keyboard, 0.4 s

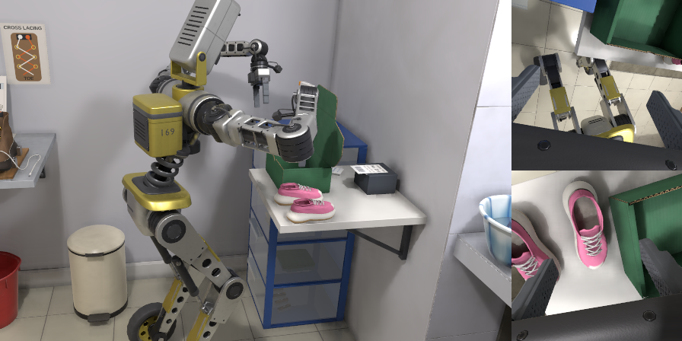R 166 549 1523, -3 98 20, -18 -21 96, 84. L 45 473 1889, 10 93 -36, 25 -37 -89, 110. Base. Camera 722, 2 37 93, 100 -5 0

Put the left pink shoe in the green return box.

R> d1 w2 L> a1 w1 B 5 0 -2.0
